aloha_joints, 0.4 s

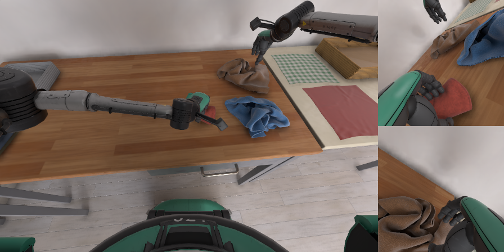R joints 107 39 -114 61 -99 40 -143, 730 -299 919, 8 -1 -100, 99 -8 8, 50, tips 15 15 125, 21 79 125, 4 79 125, -13 80 122, -28 82 110. L joints 86 28 -104 114 19 -63 85, 482 -51 832, 23 -8 -97, -89 39 -25, 49, tips 15 -14 124, 21 -79 126, 4 -79 126, -13 -80 122, -28 -81 109. Torso joints 228. Base. Head 0 49. Camera 138 0 1265, 55 0 -84, 0 -100 0
[1.505, 0.497, -1.819, 1.984, 0.325, -1.102, 1.481, 0.52, 0.015, -0.014, 0.124, 0.021, -0.079, 0.126, 0.004, -0.079, 0.126, -0.013, -0.080, 0.122, -0.028, -0.081, 0.109, 1.867, 0.673, -1.998, 1.064, -1.730, 0.704, -2.496, 0.52, 0.015, 0.015, 0.125, 0.021, 0.079, 0.125, 0.004, 0.079, 0.125, -0.013, 0.080, 0.122, -0.028, 0.082, 0.110, 0.228, 0.000, 0.000, 0.000, -0.001, 0.850]

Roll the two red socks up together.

[1.500, 0.495, -1.820, 1.979, 0.320, -1.099, 1.482, 0.52, 0.015, -0.015, 0.124, 0.021, -0.079, 0.126, 0.004, -0.078, 0.126, -0.013, -0.079, 0.122, -0.028, -0.081, 0.109, 1.867, 0.674, -1.998, 1.064, -1.729, 0.704, -2.496, 0.52, 0.015, 0.014, 0.125, 0.021, 0.080, 0.125, 0.004, 0.079, 0.125, -0.013, 0.080, 0.122, -0.028, 0.081, 0.110, 0.228, 0.000, 0.000, 0.000, -0.003, 0.848]
